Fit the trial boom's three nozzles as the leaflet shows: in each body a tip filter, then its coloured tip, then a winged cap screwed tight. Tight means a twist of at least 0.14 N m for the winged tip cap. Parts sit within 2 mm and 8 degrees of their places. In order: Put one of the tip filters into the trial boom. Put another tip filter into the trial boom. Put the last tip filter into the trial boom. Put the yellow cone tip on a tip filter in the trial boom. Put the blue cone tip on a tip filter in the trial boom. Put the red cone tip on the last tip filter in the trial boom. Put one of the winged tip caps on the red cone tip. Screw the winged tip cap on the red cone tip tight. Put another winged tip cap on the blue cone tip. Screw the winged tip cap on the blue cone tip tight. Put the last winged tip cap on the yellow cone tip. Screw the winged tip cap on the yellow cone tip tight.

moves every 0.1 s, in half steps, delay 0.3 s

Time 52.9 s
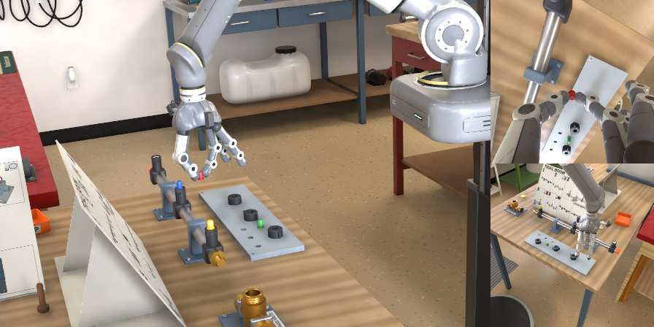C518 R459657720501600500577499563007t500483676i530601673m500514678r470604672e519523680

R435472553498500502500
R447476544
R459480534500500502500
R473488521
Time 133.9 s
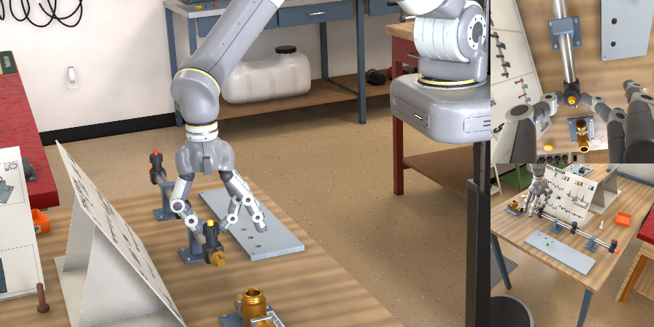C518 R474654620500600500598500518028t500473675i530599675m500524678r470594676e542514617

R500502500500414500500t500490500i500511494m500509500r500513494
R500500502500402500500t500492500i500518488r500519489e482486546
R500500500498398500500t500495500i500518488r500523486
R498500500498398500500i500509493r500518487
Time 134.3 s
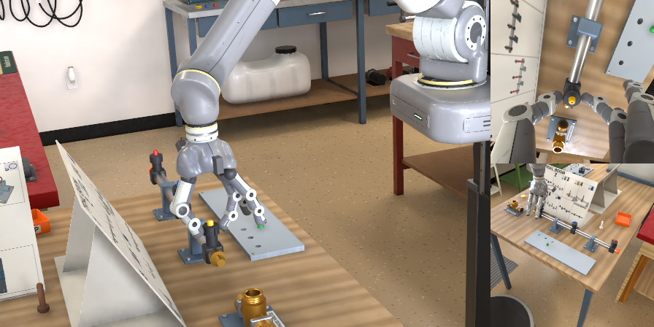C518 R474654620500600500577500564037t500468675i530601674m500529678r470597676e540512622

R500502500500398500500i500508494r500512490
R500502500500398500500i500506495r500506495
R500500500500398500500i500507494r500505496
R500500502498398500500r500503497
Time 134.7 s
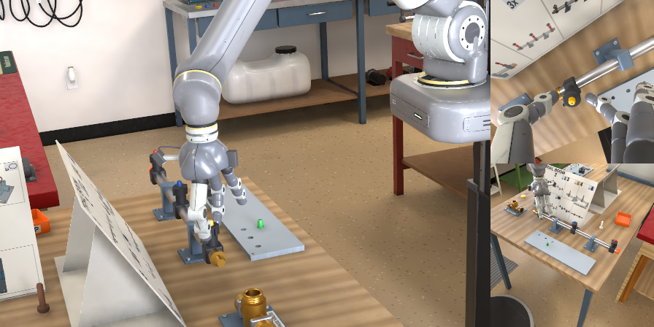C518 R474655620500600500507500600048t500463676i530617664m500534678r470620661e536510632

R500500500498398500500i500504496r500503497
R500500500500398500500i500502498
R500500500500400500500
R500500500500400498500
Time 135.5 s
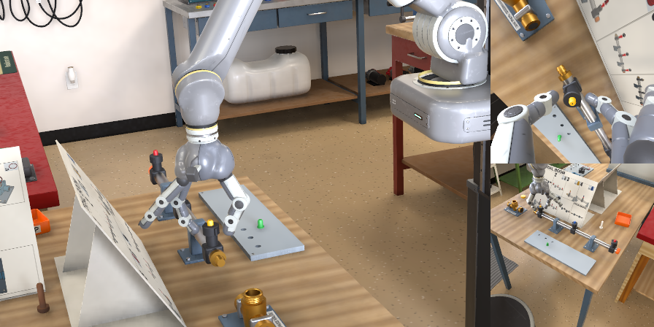C518 R473655621500600500400500505048t500463676i530625657m500534678r470624657e530510648

R500500500500404500500
R502500500500410500500
R500500500500428500500
R500500500500448498500
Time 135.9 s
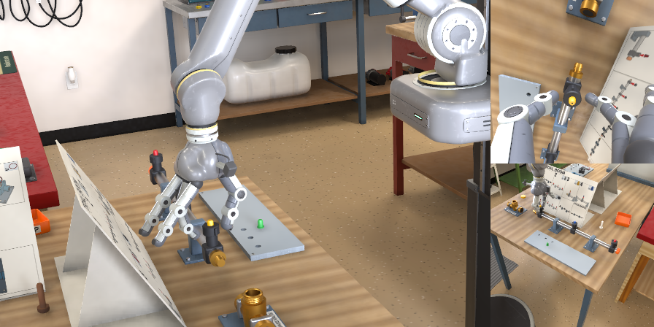C518 R474655621500600500425500433048t500463676i530625657m500534678r470624657e527511657

R500500500500470498500
hold
hold
R500500500t500504500m500496500
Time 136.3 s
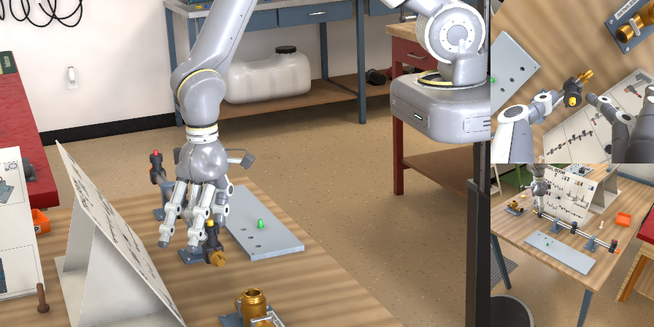C518 R474655621500600500460500408048t500463676i530625657m500534678r470624657e526512661

hold
Rt500504500m500496500
Rt500504500m500496500
Rt500504500m500496500
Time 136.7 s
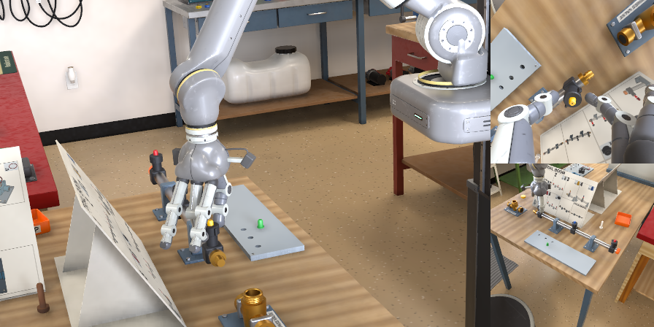C518 R473655621500600500460500408043t500465676i530625657m500532678r470624657e526512661

Rt500504500m500496500
Rt500504500m500496500
Rt500504500m500496500
Rt500504500m500496500
Rt500504500m500501500
Rt500502500i500499501m500496499
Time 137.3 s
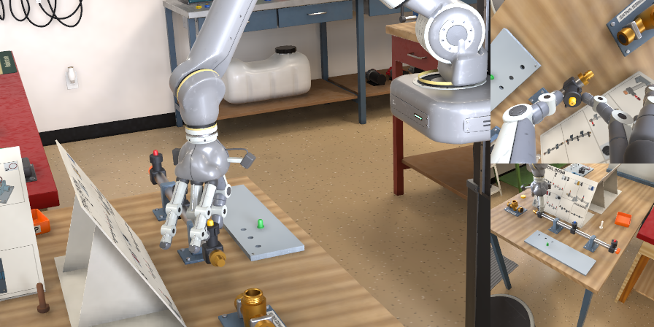C518 R474655621500600500460500409030t500472676i530625657m500526678r470624657e526512661

Rt500505498i500494505m500489496r500494505
Rt500509497i500493506m500482494r500493506
Rt500510497i500493506m500482494r500493506
R500500500500504500500t500510497i500492506r500492506
R500500500500522502500i500492506r500492506
R500500502500544502500i500492506r500492506
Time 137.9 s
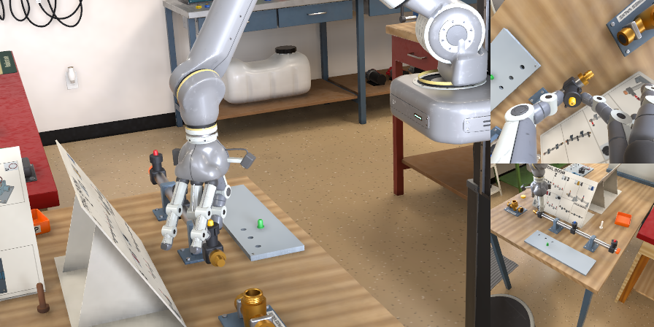C518 R474655620500600500460500408027t500474675i530619662m500524677r470618662e526512661

R500500500500572500500i500492505r500492505
R500500500500592500500t500510497i500492505r500492505
R500500500500600500500i500493504r500492505
R500500500500602500500i500493504r500492504
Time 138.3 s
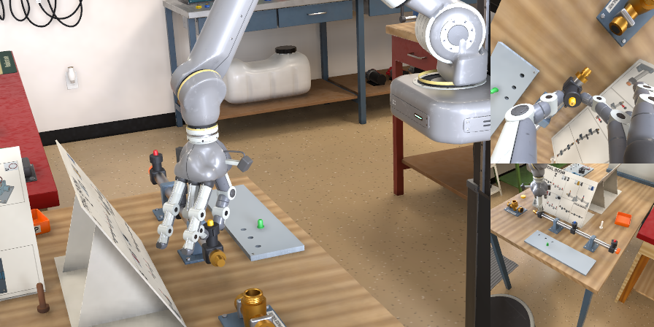C518 R474655620500600500432500427027t500474675i530610669m500524677r470610669e527511657

R500500500500602500500
R500500500500600500500i500495503r500496502
R500500500500600500500i500496502r500495502
R500500500500600500500
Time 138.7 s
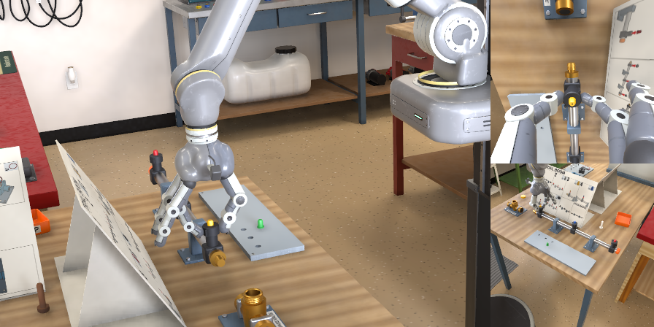C518 R474655620500600500400500497027t500474675i530601674m500524677r470600674e530510649

R500500500500600502500
R500500500500602502500e512498467
R500500500500602500500
R500500500500600500500
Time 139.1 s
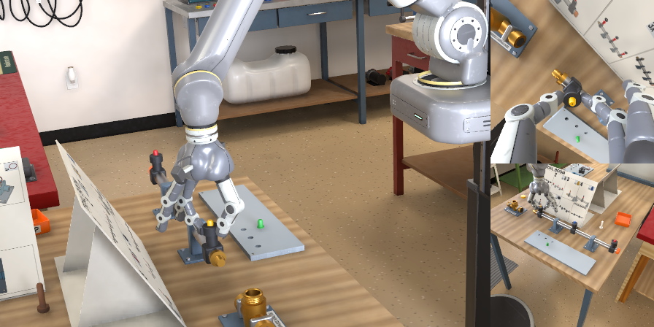C518 R474655620500600500427500568027t500474675i530597676m500524677r470595676e533509641

R500500500500600500500i500499500
R500500500500602500500
R500500500500600500500
R500500500502600500500i500498500
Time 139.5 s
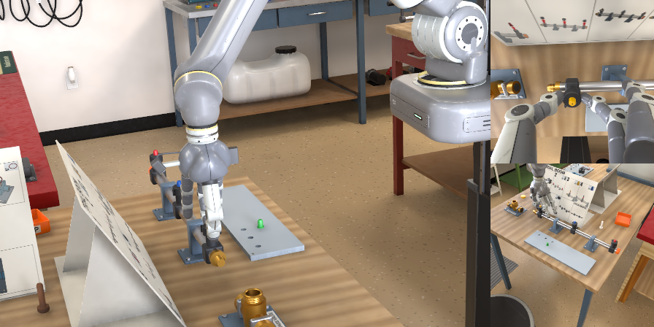C518 R474655620500600500497500600027t500474675i530597676m500524677r470595676e535510633

R500500500502600500500
R500500500500602500500
R500500500500602500500e513512463
R500500500500596500500
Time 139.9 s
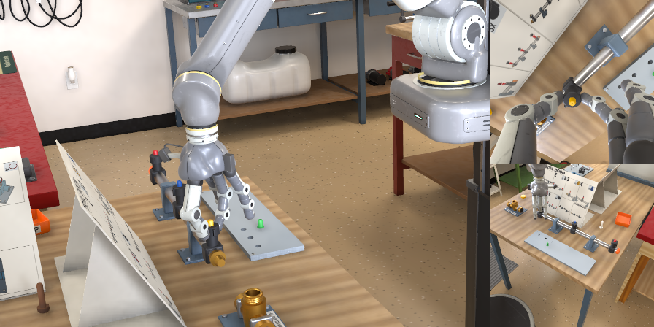C518 R474655620500600500568500573027t500474675i530594676m500524677r470595676e539512623

R500500500500578500500
R500500500502556500500
R498500500502530500500e510512476
hold
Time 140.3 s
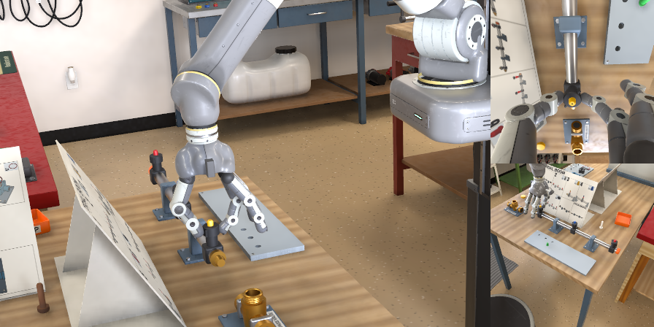C518 R474655620500600499599500510027t500474675i530594676m500524677r470595676e542515616

hold
hold
R500500502500496500500t500505499m500492498
R500500502500490500500t500499500m500499500
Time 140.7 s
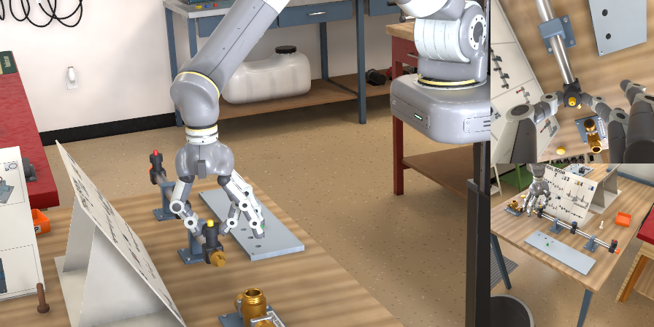C518 R473655620500600500600500497027t500474675i530594676m500524677r470595676e543516613

R500500500500480500500t500498500m500501500
R500500500500466500500t500497500m500503500
R500500500500448500500t500496500m500503500
R500500502500430500500t500492500i500509496m500508500r500508496
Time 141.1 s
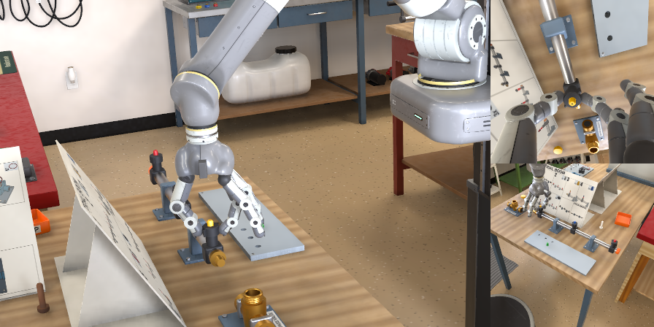C518 R473655620500600500600500505030t500473676i530594676m500526678r470595676e543516614

R500500500500412500500t500492500i500519490r500517491
R500500500500400500500i500518490m500506500r500517491
R500498500500396500500i500516490r500516490
R500500500500396500500i500513491r500514489
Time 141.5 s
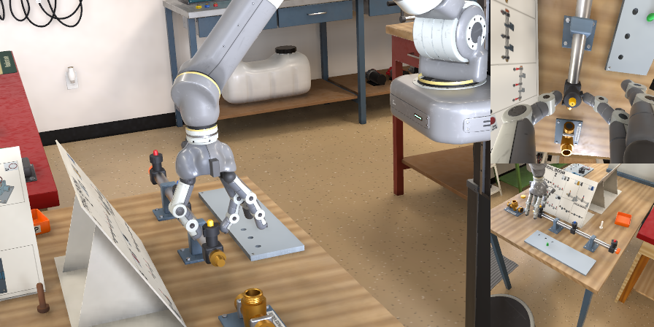C518 R474655621500600500584500555042t500466676i530602673m500532678r470602673e540513620

R500500500498394498500i500511492r500512491
R500500500500394498500i500507494r500508493
R500500502500396500500i500503497
R502500500498396500500
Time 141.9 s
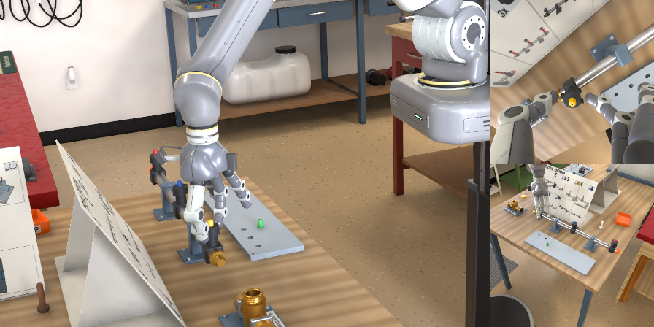C518 R473655620500600500517500599048t500463676i530621660m500535678r470620661e537511629

R500498500500396500500i500504496r500501499e483496550
R498498500500396500500
R500500500500396498500
R502500500500396498500i500503497
